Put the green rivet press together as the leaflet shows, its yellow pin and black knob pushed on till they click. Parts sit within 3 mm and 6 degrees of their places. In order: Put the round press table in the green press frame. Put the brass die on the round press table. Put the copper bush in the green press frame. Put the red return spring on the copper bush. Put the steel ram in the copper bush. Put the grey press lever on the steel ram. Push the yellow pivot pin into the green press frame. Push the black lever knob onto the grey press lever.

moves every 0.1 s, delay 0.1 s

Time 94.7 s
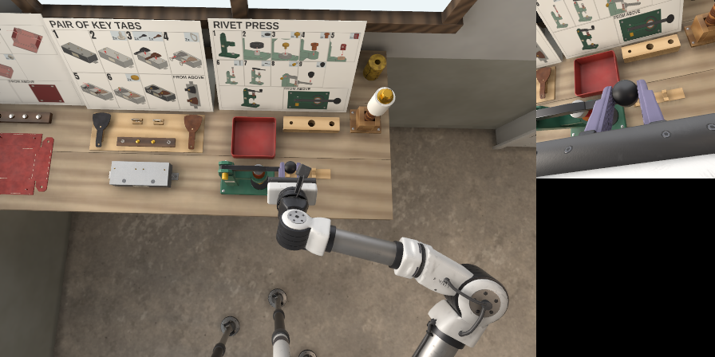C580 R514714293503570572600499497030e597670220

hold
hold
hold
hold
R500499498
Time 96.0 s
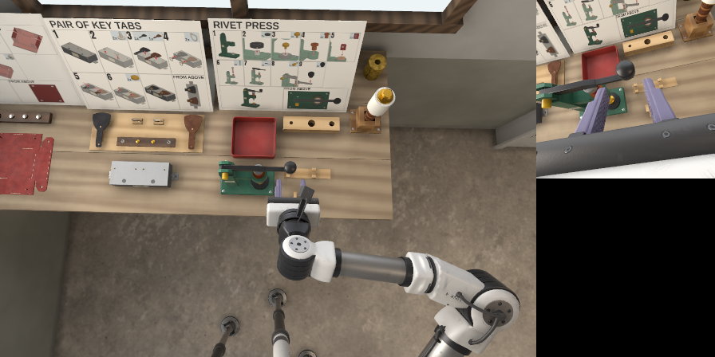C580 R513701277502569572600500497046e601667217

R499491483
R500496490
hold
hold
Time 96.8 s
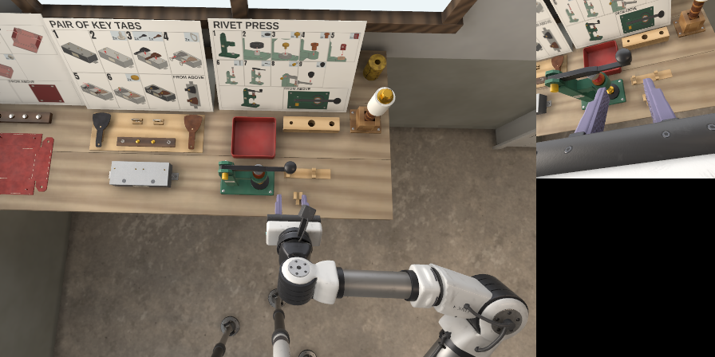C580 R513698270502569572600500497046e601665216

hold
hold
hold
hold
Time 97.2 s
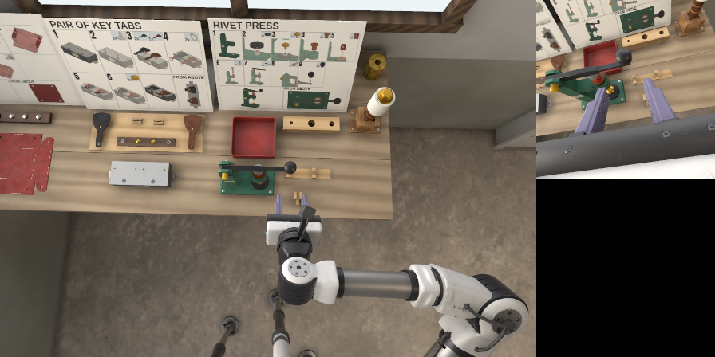C580 R513698270502569572600500497046e601665216

done
